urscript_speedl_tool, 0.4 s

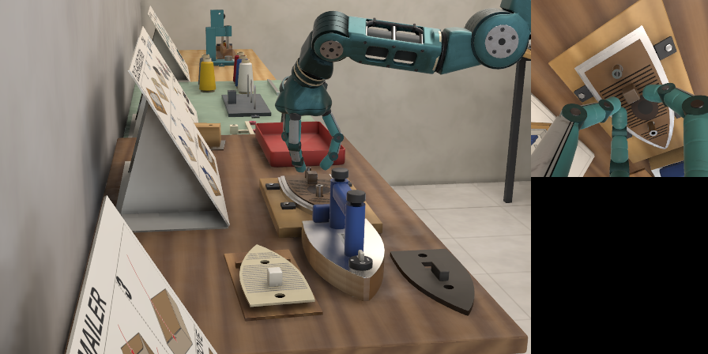R 67 379 1330, 0 100 0, 60 0 -80, 21, tips 0 -8 153, 34 20 152, -7 4 153. Base. Camera 452, 0 29 96, 100 0 0

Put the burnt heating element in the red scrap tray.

speedl(in_tool([0.005, 0.002, 0.044, 0.00, 0.00, -0.01]), a=5)
rq_move(252)
set_thumb([0.000, 0.000, 0.000])
set_index([-0.011, -0.006, 0.000])
set_middle([0.000, 0.000, 0.000])
set_base([0.000, 0.000, 0.000])
